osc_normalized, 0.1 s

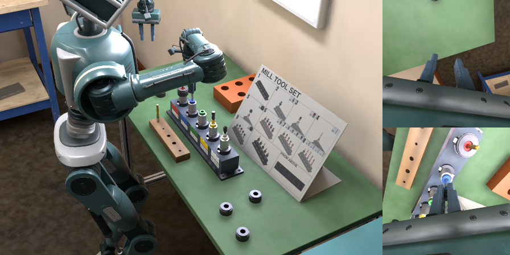R 364 55 1007, 0 0 -100, 54 84 0, 7. L 258 449 1027, -1 0 -100, -95 30 1, 34. Base. Camera 35 -1441 2014, 17 77 -61, 98 -21 0

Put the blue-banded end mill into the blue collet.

[0.000, 0.000, -0.037, 0.000, 0.000, 0.000, 1.00, 0.000, 0.000, 0.000, 0.000, 0.000, 0.000, 0.39, 0.000, 0.000, 0.000]
